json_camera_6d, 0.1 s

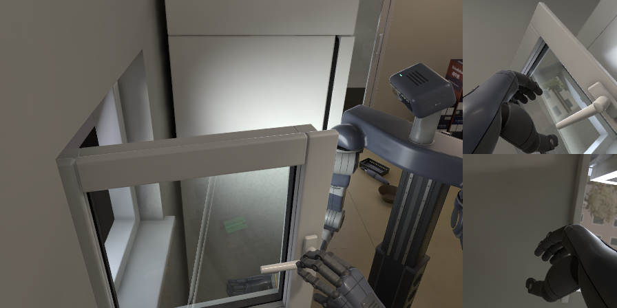R 16 471 1283, -72 11 68, -66 15 -73, 37, tips 15 21 124, 21 73 125, 4 73 125, -13 74 122, -28 75 109. L 155 229 681, -64 1 77, 25 95 19, 68, tips 15 -5 124, 21 -89 125, 4 -88 125, -13 -89 122, -27 -87 110. Camera 2081, 0 -86 -51
{"right": {"position": [0.016, 0.471, 1.283], "rotation": [0.188, 0.982, 0.034, -0.665, 0.152, -0.732], "gripper": 0.037, "thumb": [0.015, 0.021, 0.124], "index": [0.021, 0.073, 0.125], "middle": [0.004, 0.073, 0.125], "ring": [-0.013, 0.074, 0.122], "little": [-0.028, 0.075, 0.109]}, "left": {"position": [0.155, 0.229, 0.681], "rotation": [0.725, -0.315, 0.612, 0.250, 0.949, 0.192], "gripper": 0.068, "thumb": [0.015, -0.005, 0.124], "index": [0.021, -0.089, 0.125], "middle": [0.004, -0.088, 0.125], "ring": [-0.013, -0.089, 0.122], "little": [-0.027, -0.087, 0.110]}}

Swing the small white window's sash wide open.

{"right": {"position": [0.016, 0.471, 1.283], "rotation": [0.189, 0.981, 0.032, -0.665, 0.152, -0.731], "gripper": 0.037, "thumb": [0.015, 0.021, 0.124], "index": [0.021, 0.073, 0.125], "middle": [0.004, 0.073, 0.125], "ring": [-0.013, 0.074, 0.122], "little": [-0.028, 0.075, 0.109]}, "left": {"position": [0.164, 0.229, 0.670], "rotation": [0.727, -0.315, 0.611, 0.250, 0.949, 0.192], "gripper": 0.068, "thumb": [0.015, -0.005, 0.124], "index": [0.021, -0.088, 0.125], "middle": [0.004, -0.088, 0.125], "ring": [-0.013, -0.090, 0.121], "little": [-0.027, -0.090, 0.109]}}
